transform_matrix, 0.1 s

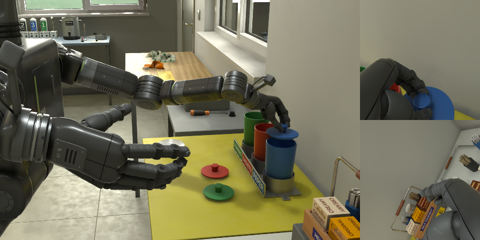R 385 -470 460, 64 76 -8, 70 -63 -34, 96, tips 15 -12 123, 21 106 124, 4 106 125, -13 107 122, -28 104 102. L 737 184 219, 49 -15 -86, -54 -82 -16, 15, tips 15 -31 124, 23 -62 126, 5 -60 125, -10 -43 56, -22 -42 51. Base. Camera 433 -979 662, -2 94 -34, 100 1 0
right matrix: 0.310 0.700 0.644 0.385 -0.161 -0.629 0.761 -0.470 0.937 -0.340 -0.082 0.460; gripper: 0.096; thumb: 0.015 -0.012 0.123; index: 0.021 0.106 0.124; middle: 0.004 0.106 0.125; ring: -0.013 0.107 0.122; little: -0.028 0.104 0.102
left matrix: 0.680 -0.544 0.492 0.737 -0.547 -0.823 -0.154 0.184 0.489 -0.165 -0.857 0.219; gripper: 0.015; thumb: 0.015 -0.031 0.124; index: 0.023 -0.062 0.126; middle: 0.005 -0.060 0.125; ring: -0.010 -0.043 0.056; little: -0.022 -0.042 0.051
base: 0.000 0.000 0.000

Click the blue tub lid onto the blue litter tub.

right matrix: 0.309 0.700 0.643 0.385 -0.160 -0.629 0.761 -0.469 0.938 -0.338 -0.082 0.460
left matrix: 0.679 -0.541 0.497 0.739 -0.544 -0.825 -0.155 0.184 0.493 -0.165 -0.854 0.202; gripper: 0.000; thumb: 0.019 -0.058 0.114; index: 0.021 -0.045 0.120; middle: 0.005 -0.047 0.119; ring: -0.011 -0.042 0.056; little: -0.021 -0.041 0.052
